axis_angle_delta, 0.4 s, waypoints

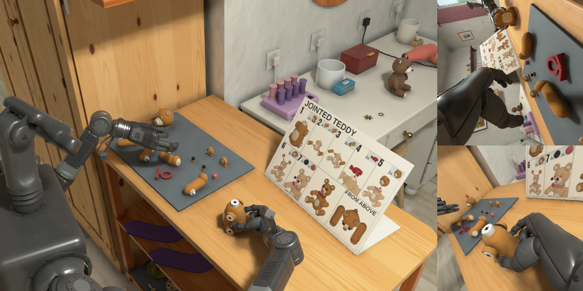R 549 18 46, -49 76 -42, 84 54 0, 30, tips 15 15 125, 15 75 126, 6 45 63, -10 43 56, -22 42 51. L 483 378 122, 84 23 -50, -29 96 -4, 72, tips 15 -5 125, 24 -92 125, 6 -93 125, -10 -40 66, -21 -40 59. Base. Camera 27 -764 1028, 40 69 -61, 86 -51 -1

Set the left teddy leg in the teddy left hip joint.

right position: 0.0 0.0 -0.1; gripper: 1.5; thumb: 0.1 2.1 -0.3; index: 0.2 -2.1 -0.5; middle: 0.0 0.0 0.0; ring: 0.0 0.0 0.0; little: 0.1 -0.1 0.0
left position: 1.4 -2.1 3.8; rotation: -0.38 0.91 -0.17 22.2; gripper: 5.0; thumb: 0.0 -0.9 0.0; index: 0.0 1.4 0.0; middle: 0.0 1.3 0.0; ring: 0.0 0.0 0.0; little: 0.0 0.0 -0.1
base: 0.0 0.0 0.0
